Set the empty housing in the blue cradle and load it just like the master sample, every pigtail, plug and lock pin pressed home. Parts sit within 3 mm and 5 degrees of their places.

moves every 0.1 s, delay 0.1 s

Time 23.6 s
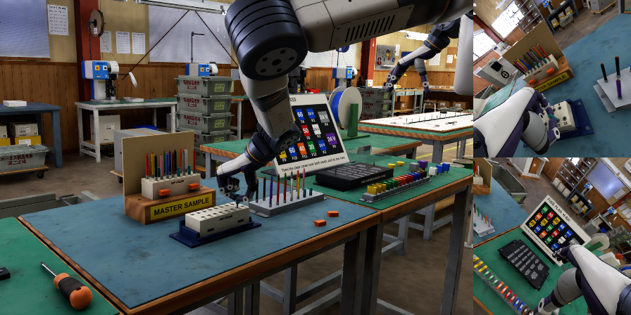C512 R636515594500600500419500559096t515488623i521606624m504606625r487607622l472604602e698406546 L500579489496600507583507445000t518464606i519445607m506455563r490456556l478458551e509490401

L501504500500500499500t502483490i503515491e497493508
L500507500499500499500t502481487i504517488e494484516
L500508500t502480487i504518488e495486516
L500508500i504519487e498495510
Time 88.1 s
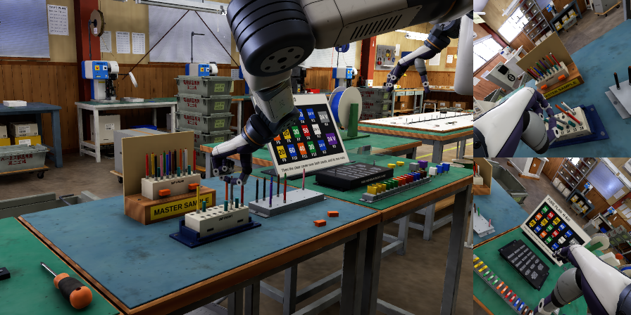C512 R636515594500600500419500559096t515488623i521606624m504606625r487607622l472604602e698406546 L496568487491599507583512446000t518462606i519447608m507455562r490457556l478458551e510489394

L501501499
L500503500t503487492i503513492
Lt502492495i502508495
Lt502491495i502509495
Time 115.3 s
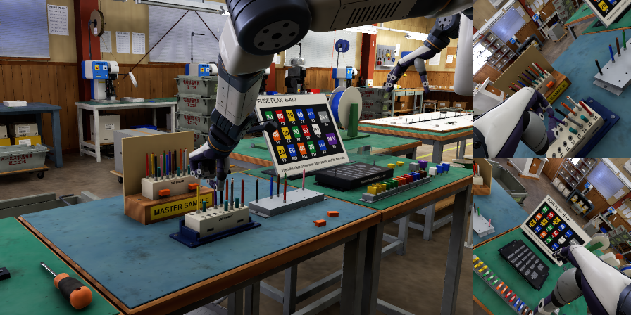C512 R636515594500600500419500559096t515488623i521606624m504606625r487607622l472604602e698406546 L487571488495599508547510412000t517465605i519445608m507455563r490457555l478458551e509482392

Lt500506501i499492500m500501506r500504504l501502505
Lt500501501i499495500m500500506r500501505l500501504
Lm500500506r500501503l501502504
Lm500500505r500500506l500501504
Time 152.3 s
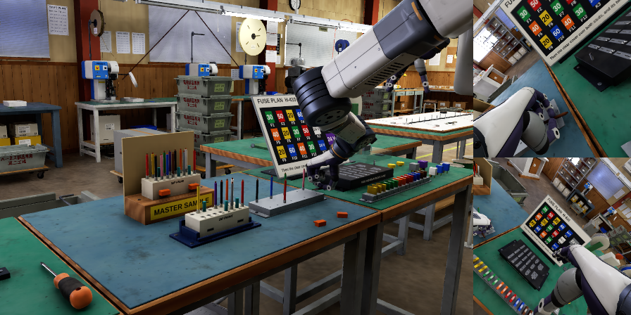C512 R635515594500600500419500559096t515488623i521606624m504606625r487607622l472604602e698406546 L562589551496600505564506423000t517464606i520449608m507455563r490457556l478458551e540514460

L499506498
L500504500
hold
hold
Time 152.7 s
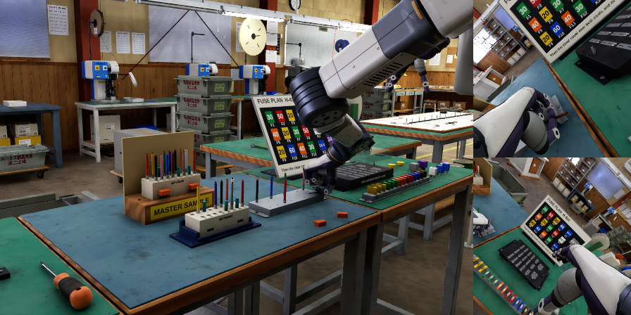C512 R636515594500600500419500559096t515488623i521606624m504606625r487607622l472604602e698406546 L561591550496600505563506423000t517464606i520449608m507455563r490457556l478458551e540515460

hold
Lt501497499i500503498
Lt500499500i500501500
Lt500502500i500498500
Lt500504501i500496500
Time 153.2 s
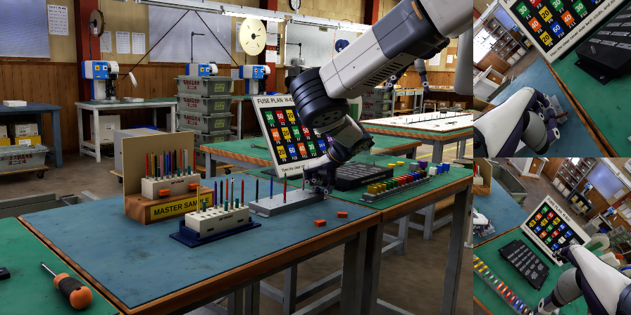C512 R636515594500600500419500559096t515488623i521606624m504606625r487607622l472604602e698406546 L561591550496600505563506423000t517464606i520448608m507455563r490457556l478458551e540515460

Lt500507500i500491500m500500501r500500501l500500501
Li499491500m500501505r500500503l500502504
Lt500503500i498494500m500502507r500501503l500501503
Lt500498500m500502508r500502506l501502505
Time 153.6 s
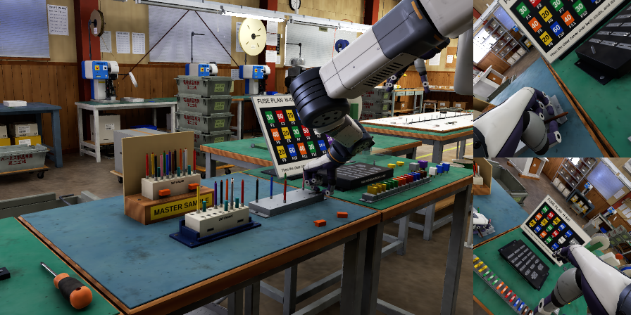C512 R636515594500600500419500559096t515488623i521606624m504606625r487607622l472604602e698406546 L561591550496600505563506423007t517470606i520440608m507455564r490458557l478459552e540515460

L501500500499501501500m500500506r500501504l500500503
L504500502496502504500m500500504r500500504l500500503
L508499505494504508500r500500502l500500502
L512500507492505511500m500500502r500500502
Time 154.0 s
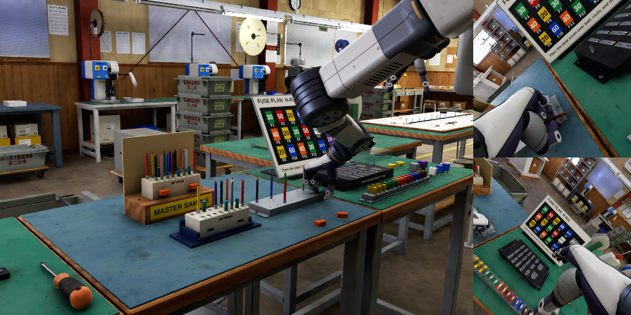C512 R635515594500600500419500559096t515488623i521606624m504606625r487607622l472604602e698406546 L562591550493600502562506422006t517468606i518438608m507457573r490459563l478460557e542514463

L513501507491505513500r500500502l501500501e523499520
L511503505492505513500r500500502l501500501
L507504504494504510500
L503503502497503506500r500501501
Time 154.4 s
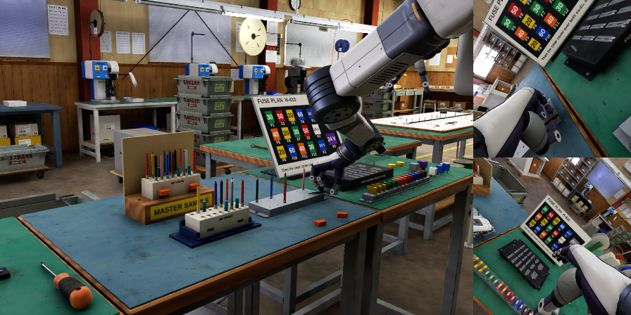C512 R636515594500600500419500559096t515488623i521606624m504606625r487607622l472604602e697406546 L565591552476597492555507417006t517468606i518438608m507457574r490459565l479460559e550514470

Ll500501501
hold
hold
hold
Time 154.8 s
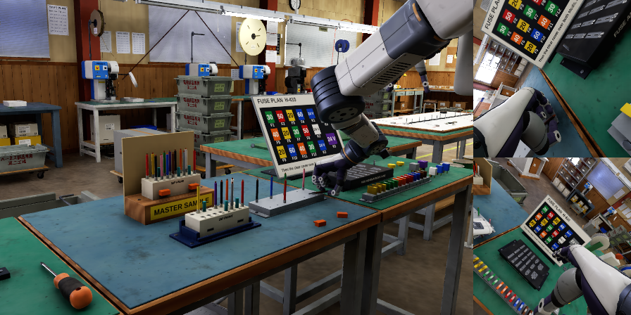C512 R636515594500600500419500559096t515488623i521606624m504606625r487607622l472604602e698406546 L566592553473596491553507416006t517468606i518438608m507457574r490460566l479461560e551514471

hold
L500501500t500495500i500505500
hold
Li500505500
L500500500i501505500
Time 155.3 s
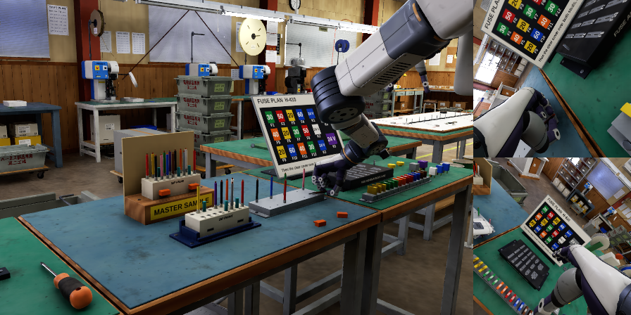C512 R636515594500600500419500559096t515488623i521606624m504606625r487607622l472604602e698406546 L566592553473596491554507416000t517464606i518443608m507457574r490460566l478461560e551514470

Li501505500
Lt500499500i500503500
Lt500501499i500501498m500500499r500500499
Lt501498498i501503497m500500497r500500497l501500498
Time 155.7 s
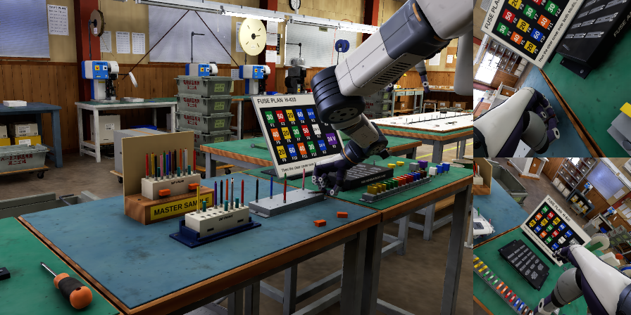C512 R636515594500600500419500559096t515488623i521606624m504606625r487607622l472604602e698406546 L566592553473596491553507416000t517464607i519446609m507457574r490460566l478461560e551514470

hold
Lt501496498i501504499m500500497r500500497l501499497
Li500503499m500500497r500500497l501500497
Lm500500497r500500497
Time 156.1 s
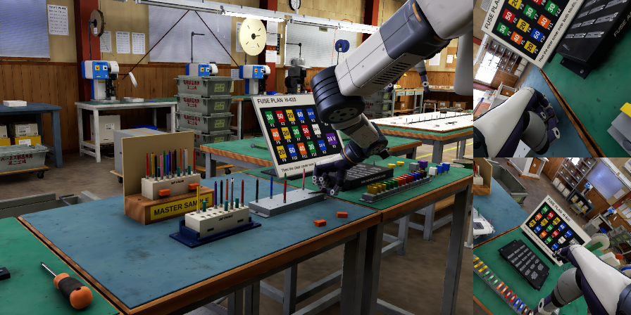C512 R636515594500600500419500559096t515488623i521606624m504606625r487607622l472604602e698406546 L566592553473596491553507416000t518463605i519447608m507456570r490460562l479461556e551514470

Li500503499m500500497r500500497l500500498
Lm500500497r500499497l500499498
L500499500m500500497
L500496500
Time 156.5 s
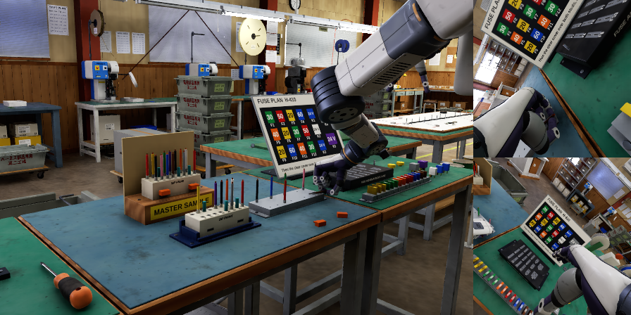C512 R636515594500600500419500559096t515488623i521606624m504606625r487607622l472604602e698406546 L566592553473596491553507416000t518463605i519447608m507456567r490459559l479460554e551514470

L502493502501498497500m500499498r500499499l500499499
L505490507505496492500
L509490511509494488500
L511490513511493486500t500497499i501504498r499499499l500499499
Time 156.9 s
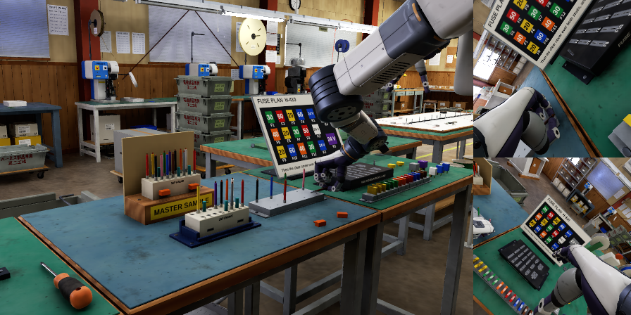C512 R636515594500600500419500559096t515488623i521606624m504606625r487607622l472604602e698406546 L568589555482598496558507419000t518463605i519447608m507455565r490459558l479459553e550513470

L513491514511493486500
L513491515512493486500e498500498
L512492513513493487500e496497499
L507494509513494487500e491493499
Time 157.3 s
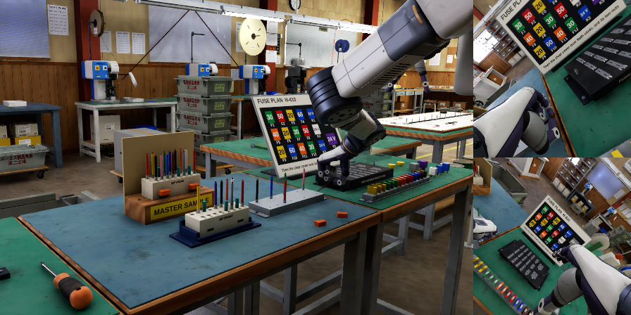C512 R636515594500600500419500559096t515488623i521606624m504606625r487607622l472604602e698406546 L573586561498600509566508425000t517463605i519447608m507455565r490458557l478458552e549514469

L504500505511495489500e491493499
L500506501507496492500e493493501
L498509500504498496500e497495502
L496508499502499498500e498497501
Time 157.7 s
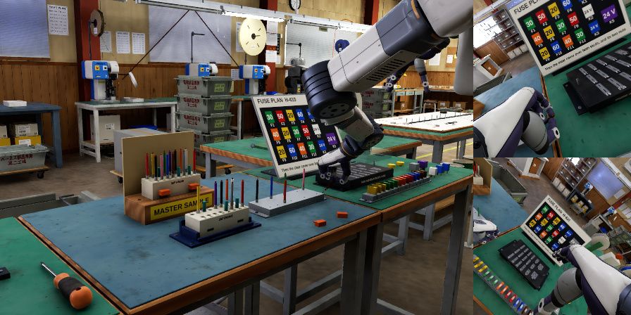C512 R635515594500600500419500559096t515488623i521606624m504606625r487607622l472604602e698406546 L574587563510597522572508431000t517463605i519447608m507455565r490458557l478458552e546511469

L496505499e498498500
L496502498
L496499498499500502500
L497496497496500504500e501499501
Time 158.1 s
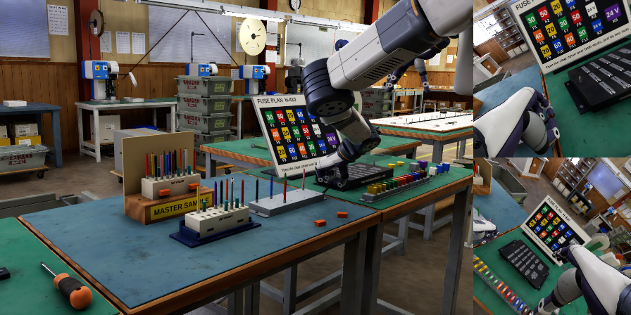C512 R636515594500600500419500559096t515488623i521606624m504606625r487607622l472604602e698406546 L573588562510597523572509431000t517463605i519447608m507455565r490458557l478458552e545510469

L497494497494499505500e503499502
L498494497494499505500e503500502
L497494497495499505500e502500502
L497494497495500505500e502501501
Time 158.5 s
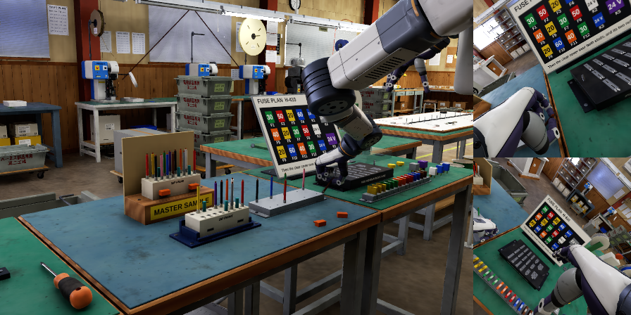C512 R636515594500600500419500559096t515488623i521606624m504606625r487607622l472604602e697406546 L572586561504599517572509431000t517463605i519447608m507455565r490458557l478458552e546510469

L496493496494499505500e503501501
L496494496494499506500e504502501
L495495496495499506500e503502501
L495496496495500506500t501498500i500503498e503502501
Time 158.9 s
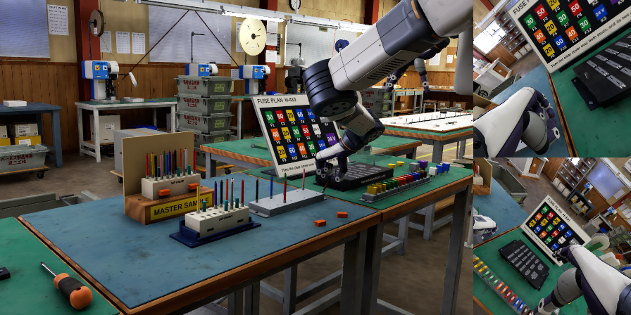C512 R636515594500600500419500559096t515488623i521606624m504606625r487607622l472604602e698406546 L570583559496600509572509431000t517463606i519447608m507455565r490458557l478458552e548511470

L495495496494499505500i500502498m500501501r500500501l501501501e503501500
L496495496494499505500m500501502r500500502l501501502e505502501
L497497496496499504500m500501503e503502501
L498498498498500502500i500502499e501501500
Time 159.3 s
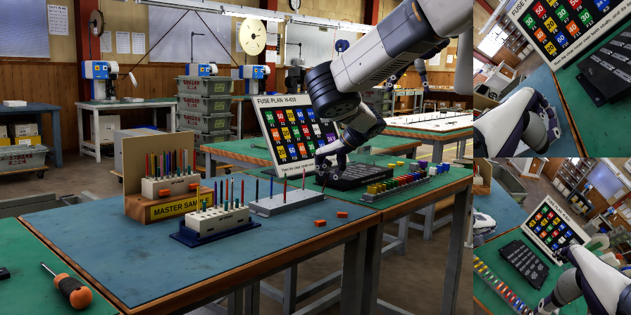C512 R636515594500600500419500559096t515488623i521606624m504606625r487607622l472604602e698406546 L568581557490599502572509431000t518463606i519447607m507456566r490458559l479459554e549511470

hold
hold
hold
L501499501
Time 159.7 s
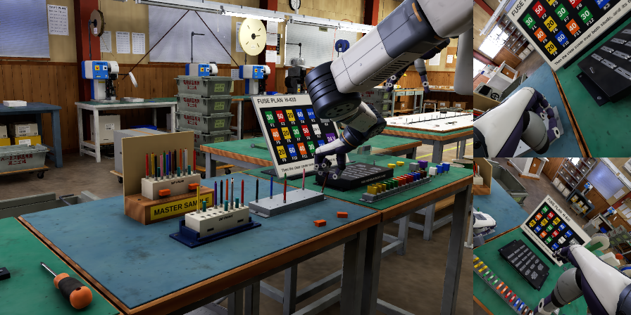C512 R636515594500600500419500559096t515488623i521606624m504606625r487607622l472604602e698406546 L567581557489599501572509431000t518463606i519447607m507457568r490458560l479459554e549512470

L501498501e502504498
L501494500502500498500i500502500r500501501l500501501e497504494
L499491499504500495500
L497487498507500492500
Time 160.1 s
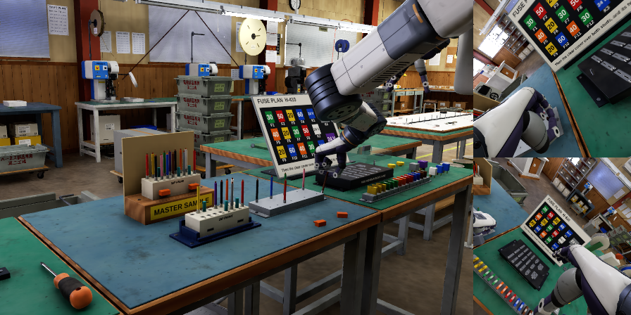C512 R636515594500600500419500559096t515488623i521606624m504606625r487607622l472604602e698406546 L568579557492600503572508431000t518462606i519449607m507457568r490459560l478460555e548513469

L494485496509500490500t499498499
L490486492510500489500i500501499
L486490489510500489500
L482494484510500489500t500498500i500502499
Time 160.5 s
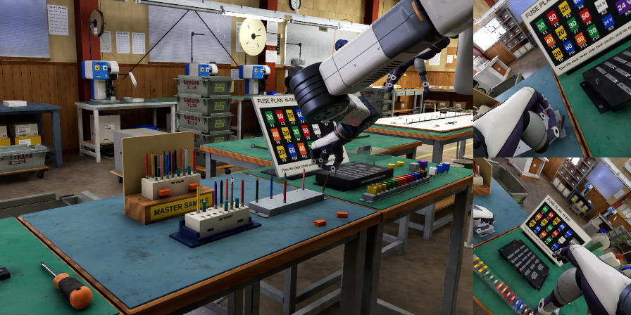C512 R636515594500600500419500559096t515488623i521606624m504606625r487607622l472604602e698406546 L565574555505599516573507432000t517461605i519449607m507457568r490459560l478460555e538513460

L483498485508500491500t501498499r500499499l501499499e474498471
L489499490t501497499i501503499m500499499
Lm500499498r500499498l500499498
hold
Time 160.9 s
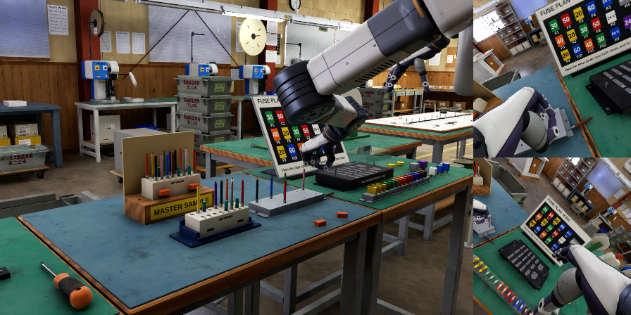C512 R635515594500600500419500559096t515488623i521606624m504606625r487607622l472604602e698406546 L560573551513596523574506433000t518461606i520450607m507456567r490458559l479459554e531512452

L501500501t500499500i500502499
L504495504499499501500t500501500i500500499l501500500
L508488508497499503500t500505501i499493501m499501504r500500502l501502503
L512483512495498504500t500508501i498487500m499500506r500503504l500501503e509486526
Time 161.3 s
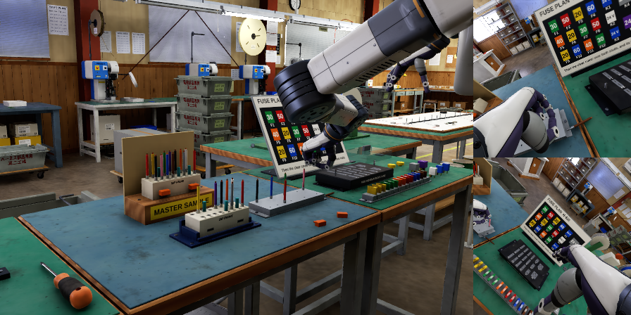C512 R635515594500600500419500559096t515488623i521606624m504606625r487607622l472604602e698406546 L562571552511597521574506433000t518462606i520448607m507456567r490458559l479460554e532511455

L514481514494498505500t500509502i498487501m500500506r500502506l501502504e511482530
L514482515494498505500m500500505r500501505
L514482515494498505500t500503499i499497500l501501503
L512482513494498504500
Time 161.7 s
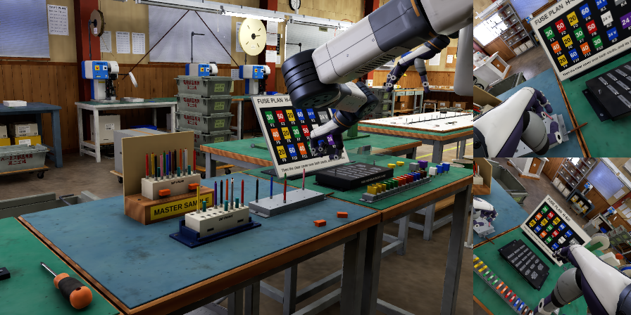C512 R636515594500600500419500559096t515488623i521606624m504606625r487607622l472604602e698406545 L566565557505599515576506435010t518471608i518436608m506456573r490460565l479461558e536506463

L512483512495498504500t500500499
L508489508496498503500r500500501l500499501
L504495505498499502500
hold
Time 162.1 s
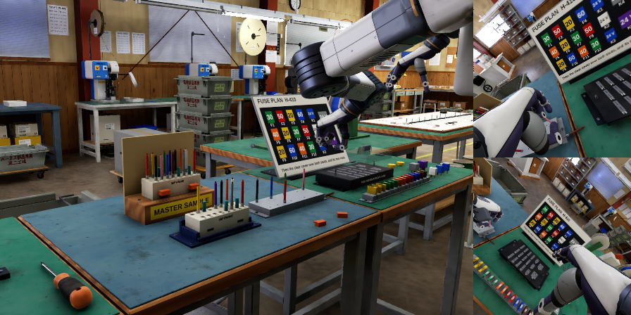C512 R636515594500600500419500559096t515488623i521606624m504606625r487607622l472604602e698406545 L570559561501600509577505436010t518471606i517435608m506456574r490460566l479461559e542502472

L500500500
hold
R500501500
R500505500e500505501 L500505500e500506499
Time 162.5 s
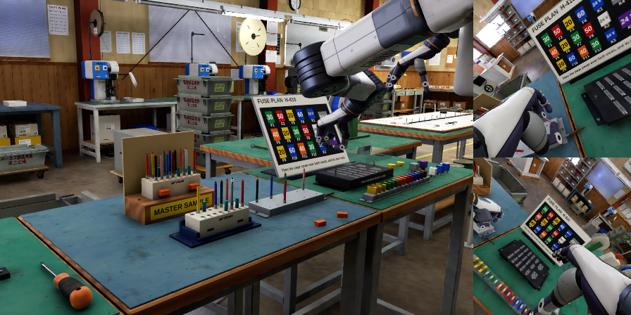C512 R635515594500600500419500559096t515488623i521606624m504606625r487607622l472604602e698406545 L570559561500600509577505436010t518471606i517435608m506456574r490460566l479461560e542502472

R500513500e500512500 L500513500e500514499
R500521500e500520500 L500521500e500521499
R500527500e499524502 L500527500e500525500
R500529501e499526504 L500530500e501526500
